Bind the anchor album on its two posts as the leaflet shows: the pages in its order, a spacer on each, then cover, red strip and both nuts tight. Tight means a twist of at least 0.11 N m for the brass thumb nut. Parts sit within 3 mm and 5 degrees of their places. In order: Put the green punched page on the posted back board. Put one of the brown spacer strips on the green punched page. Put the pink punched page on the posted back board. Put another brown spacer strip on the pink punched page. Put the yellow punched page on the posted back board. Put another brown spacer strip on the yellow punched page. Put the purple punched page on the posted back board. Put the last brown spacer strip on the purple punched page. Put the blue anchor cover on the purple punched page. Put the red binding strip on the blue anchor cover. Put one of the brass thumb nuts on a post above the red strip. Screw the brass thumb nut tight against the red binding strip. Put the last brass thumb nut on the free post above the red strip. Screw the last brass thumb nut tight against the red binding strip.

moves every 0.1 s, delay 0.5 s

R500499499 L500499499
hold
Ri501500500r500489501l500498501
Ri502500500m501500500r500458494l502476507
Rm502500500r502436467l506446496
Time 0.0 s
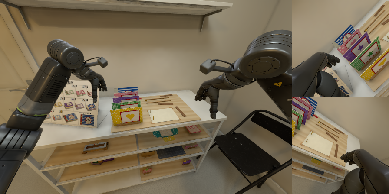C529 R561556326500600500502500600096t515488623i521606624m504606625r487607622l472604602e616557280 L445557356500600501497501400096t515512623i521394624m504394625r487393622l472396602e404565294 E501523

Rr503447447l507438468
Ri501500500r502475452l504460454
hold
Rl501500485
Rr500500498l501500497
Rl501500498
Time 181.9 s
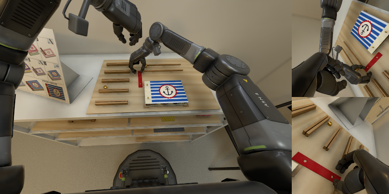C555 R493596363500600501400500496022t515529624i524567625m507565625r490541565l478540559e567554309 L486544341483582554402484493009t515465624i521441626m504441625r488440622l472438609e410538294 E497547

R504492472t500502500e521496496
R503496482
hold
R500499498
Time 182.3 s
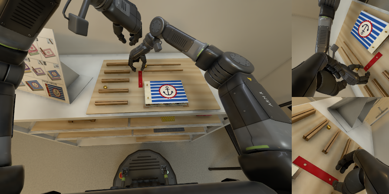C555 R493591360500600501400500496025t515526625i524566625m507565625r490540566l478539559e570552308 L486544340483582554402484493009t515465624i521441626m504441625r488440622l472438609e410538294 E497547

hold
hold
Rt500499500i500502501
Rt500490502i499512503m499492494
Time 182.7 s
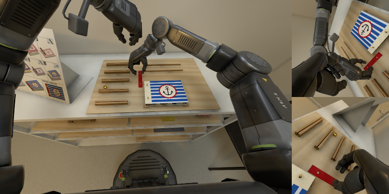C555 R494588351500600501400500496022t515528624i524565625m507565625r490540566l479539560e578550307 L486544341483582554402484493009t515465624i521441626m504441625r488440622l472438609e409538294 E497547

Rt499476502i497526502m498481477
Rt500467500i494532499m499479461
Rt500469497i495528496m499488463
Rm500497474
R500499499i496507497m501499489
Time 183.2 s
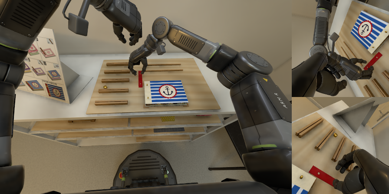C555 R494588350500600501400500496022t515528624i524566625m507565625r490540566l479539560e578550307 L486544341483582554402484493009t515465624i521441626m504441625r488440622l472438609e409538294 E497547

Ri497502499m501499494
Rm501500496
Rt500499500
hold
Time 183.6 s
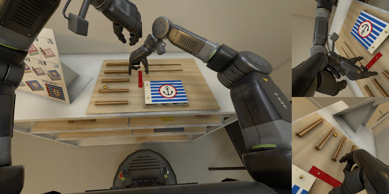C555 R494588350500600501400500496059t515497626i519599626m505543589r490540566l479539560e578550307 L486544341483582554402484493009t515465624i521441626m504441625r488440622l472438609e409538294 E497547

R501502500t500505501i499495501
R503506500500499500500t500511502i499489502
R504510500t500514501i500489501
R504510500t500512500i500487496
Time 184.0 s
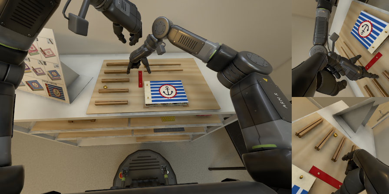C555 R494588350500600501400500496071t515488623i515606624m506543576r490540566l479539560e578550307 L486544341483582554402484493009t515465624i521441626m504441625r488440622l472438609e409538294 E497547

R503510500i500489491
R502508499i501488485
R501508499i501489486
R500508499t501504494i502489491
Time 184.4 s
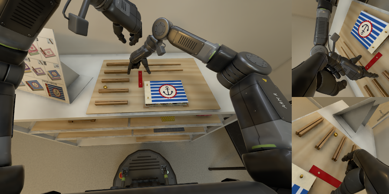C555 R495589351500600501400500495065t515492624i515600625m506544574r490540566l479539560e578551307 L486544341483582554402484493009t515465624i521441626m504441625r488440622l472438609e410538294 E497547

R500507499t501510486i501491496
Rt501511483i501497499
Rt500510487i500497500
Rt501509494i500499500
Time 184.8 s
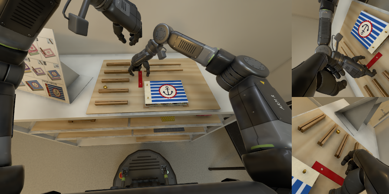C555 R496593351500600500400500495044t515505625i515583617m506544574r490540566l479539560e579554306 L486544341483582554402484493009t515465624i521441626m504441625r488440622l472438609e409538294 E497547

Rt499499502i500497500m500500499l500500499
Rt500499500i501497499m500500497r500500497l500500497
Rt500503499i500500501m501500500r501500500l500499500
Rt500503498i500499500m500500501r500501500l501500500
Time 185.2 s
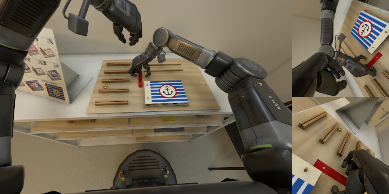C555 R496596351500600500400500495029t516514613i517572607m506544574r490540566l479539560e579555306 L486544341483582554402484493009t515465624i521441626m504441625r488440622l472438609e409538294 E497547

R500503499t500502499i499502501r500500502l500500502
R500508499t501502500i500501500
R500509499
R500507500
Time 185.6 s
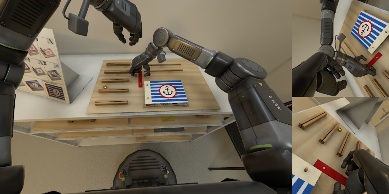C555 R496596351500600500400500495024t516518609i517569607m506544573r490540565l479539559e579555306 L486544341483582554402484493009t515465624i521441626m504441625r488440622l472438609e409538294 E497547

R500506499
R500505499
R500502499
hold
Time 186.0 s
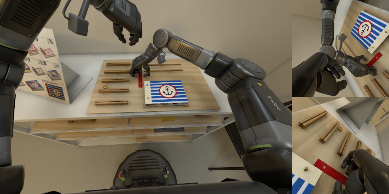C555 R496598351500600500400500495021t516521607i517570608m506544574r490540566l479539560e579556306 L486544341483582554402484493009t515465624i521441626m504441625r488440622l472438609e409538294 E497547

Rt500503499i500497500
Rt500505499i500495500
Rt500505500
Ri500496500
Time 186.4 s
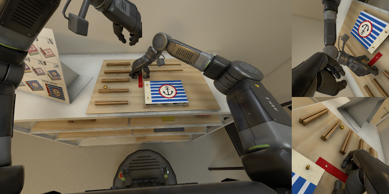C555 R496601351500600500400500495019t517523607i517570608m506544574r490540566l478539560e579558306 L486544341483582554402484493009t515465624i521441626m504441625r488440622l472438609e409538294 E497547

Ri500496501
Rt500502500i500496501
Rt500502500i500496501
Rt500503500i500495500
R501499499i500498500
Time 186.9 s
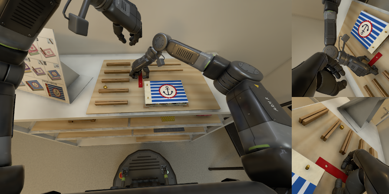C555 R496601351500600500400500495013t517527606i517566607m506544574r490540566l478539560e579558306 L486544341483582554402484493009t515465624i521441626m504441625r488440622l472438609e410538294 E497547

R501496499t500501499i500498499m500500499r500500499l501500499
R501493499t501503498i501496498m500500497r500500497l501500497
R500489499
R500488499t501505498i501495498m500500497r500500497
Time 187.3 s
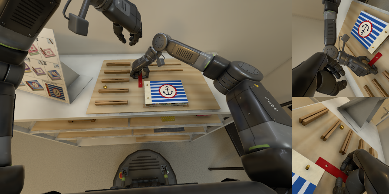C555 R496601351500600500400500495009t517529606i518563608m506544574r490540566l478539560e579558306 L486544341483582554402484493009t515465624i521441626m504441625r488440622l472438609e410538294 E497547

R500489499t500504498m500500497r500500497l500500497e498492501
R500492499m500500497r500500497
Rm500500497r500500497
Rm500500497r500501497l501501498
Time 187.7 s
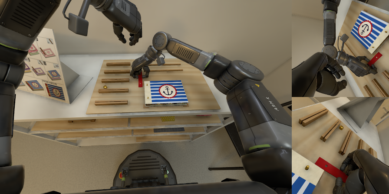C555 R496599351500600500400500495008t518530607i518562608m506544572r490540564l479539558e579557306 L486544341483582554402484493009t515465624i521441626m504441625r488440622l472438609e409538294 E497547

hold
Rm500500497l500501498
R500497499
R501492498t499504498m500501498r499501499l500501499
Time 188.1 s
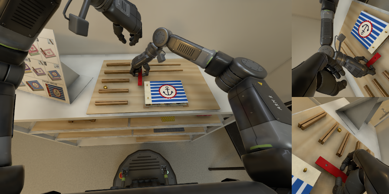C555 R496596351500600501400500495008t518530607i518562608m506544569r490540561l479539555e579555307 L486544341483582554402484493009t515465624i521441626m504441625r488440622l472438609e409538294 E497547

R502485497
R502482496
R502484493500499500500
R505490485
R508495478499499500500
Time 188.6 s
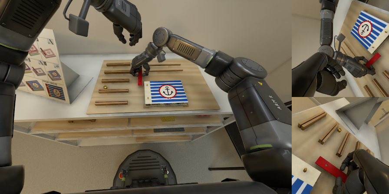C555 R496596351500600500400500495008t518530607i518562608m506544565r490541558l479540553e579555307 L486544341483582554402484493009t515465624i521441626m504441625r488440622l472438609e409538294 E497547

R510498475
R509499474499499501500e520500493
R509500475
R509500475
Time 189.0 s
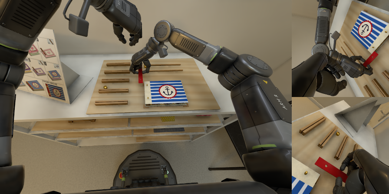C555 R497590349500600501400500494009t517530607i518562608m506545564r490541558l479541552e580552306 L486544341483582554402484493009t515465624i521441626m504441625r488440622l472438609e409538294 E497547

R509500475499499500500
R509499475
R509498476499499500500
R509499477
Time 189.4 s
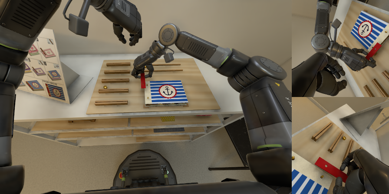C555 R500589339499600500400499493009t517530607i518562608m506545564r490541558l479541552e588552304 L486544341483582554402484493009t515465624i521441626m504441625r488440622l472438609e409538294 E497547

R507501482
R504503488499499501500
R501503494
hold
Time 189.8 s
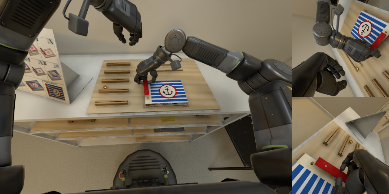C555 R504589329499600499400499492009t517530607i518562608m506545564r490541558l479541552e595553301 L486544341483582554402484493009t515465624i521441626m504441625r488440622l472438609e409538294 E497547

hold
hold
R499499499500502500500
R499499499500503501500
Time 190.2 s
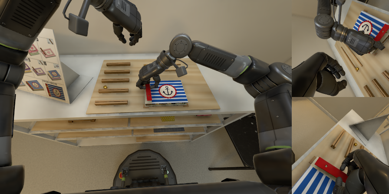C555 R506590323498600498400498491009t517530607i518562608m506545564r490541558l479541552e600554298 L486544341483582554402484493009t515465624i521441626m504441625r488440622l472438609e409538294 E497547

R499499499500504502500e503497498
R498499499
R498499499501502501500
R499501499
R500501499
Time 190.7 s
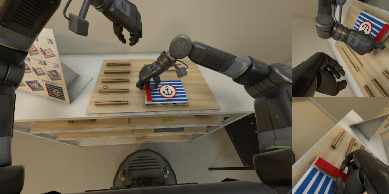C555 R506591323498600498400498492009t517530607i518562608m506545564r490541558l479541552e600554298 L486544341483582554402484493009t515465624i521441626m504441625r488440622l472438609e409538294 E497547

hold
hold
hold
R500500498
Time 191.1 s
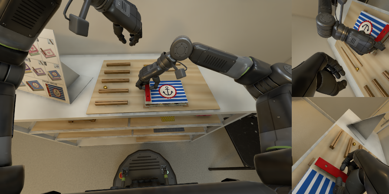C555 R505591323496600498400496496009t517530607i518562608m506545564r490541558l479541552e601553297 L486544341483582554402484493009t515465624i521441626m504441625r488440622l472438609e409538294 E497547

R501501498
R501502499
R500502499
R500503499
R499502499
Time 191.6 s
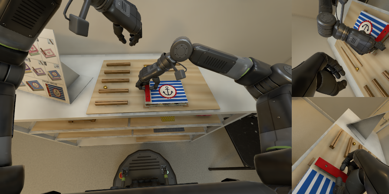C555 R505591323496600499400496496009t517530607i518562608m506545564r490541558l479541552e601554297 L486544341483582554402484493009t515465624i521441626m504441625r488440622l472438609e409538294 E497547

R500501499
hold
R500499499
hold
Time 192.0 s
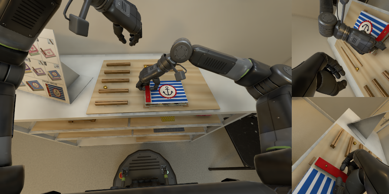C555 R506593323496600499400496496009t517530607i518562608m506545564r490541558l479541552e602554297 L486544341483582554402484493009t515465624i521441626m504441625r488440622l472438609e409538294 E497547

hold
R500500500
R500502500
R500503499
R500503499
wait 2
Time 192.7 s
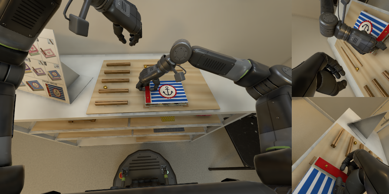C555 R506593323496600499400496496009t517530607i518562608m506545564r490541558l479541552e602555297 L486544341483582554402484493009t515465624i521441626m504441625r488440622l472438609e409538294 E497547

hold
R500501498
hold
hold
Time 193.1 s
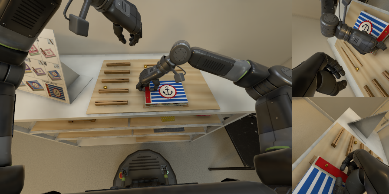C555 R506594323496600499400496496009t517530607i518562608m506545564r490541558l479541552e602555297 L486544341483582554402484493009t515465624i521441626m504441625r488440622l472438609e409538294 E497547

hold
hold
R499499499
hold
R500499499
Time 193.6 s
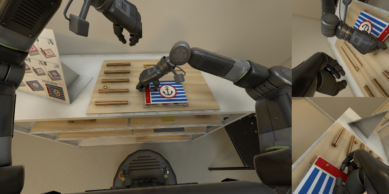C555 R506595323496600499400496496009t517530607i518562608m506545564r490541558l479541552e602556297 L486544341483582554402484493009t515465624i521441626m504441625r488440622l472438609e409538294 E497547

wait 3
Rt500502499i500497499
Rt500500501i500499500
Rt500499500i500501500
Rt500498500i500502500
Rt500497501i500503500
Rt500495500i500505500m500500502r500500501l500499501
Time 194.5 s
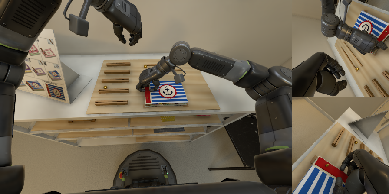C555 R506595323496600499400496496009t517530607i518562608m506545564r490541558l479541552e602556297 L486544341483582554402484493009t515465624i521441626m504441625r488440622l472438609e409538294 E497547

Rt499493500i499507499m500499505r500498503l500498503
Rm500500506r500499506l500499505
Rt500498499m500500506r500499506l501499505
Ri500501500m500500505l501500504
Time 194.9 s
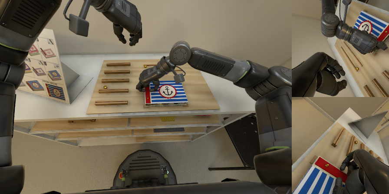C555 R506595323496600499400496496010t517529607i518564608m506545564r490541558l479541552e602556297 L486544341483582554402484493009t515465624i521441626m504441625r488440622l472438609e409538294 E497547

R499496499m500499504r500500502
R499490499r500500501
R499488499r500500501
hold
